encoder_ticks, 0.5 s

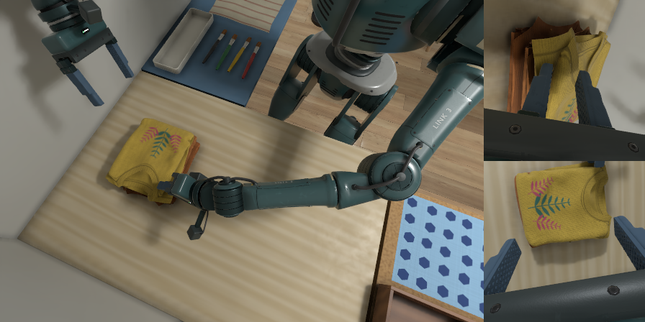R joints 86 51 -69 71 -75 91 -97, 559 -288 260, 9 46 -88, 85 42 31, 101. L joints 68 7 -82 52 -78 32 -130, 629 -102 81, 34 -74 -58, 24 -53 81, 26. Torso joints 399. Base. Camera 631 146 684, -29 -25 -93, -68 74 1
3022,2626,1266,2860,1197,3084,942,101,2818,2131,1115,2643,1159,2409,565,26,399,0,0,2048

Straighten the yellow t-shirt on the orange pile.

3022,2626,1266,2860,1197,3084,942,101,2817,2125,1115,2634,1159,2410,561,26,399,0,0,2048
